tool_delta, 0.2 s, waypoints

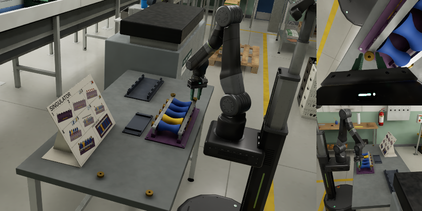R 300 826 1816, 0 100 0, -91 0 -42, 36. Base. Camera 916, 4 44 90, 100 -9 0

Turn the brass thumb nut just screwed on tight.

R500501500500500500464 B500500500
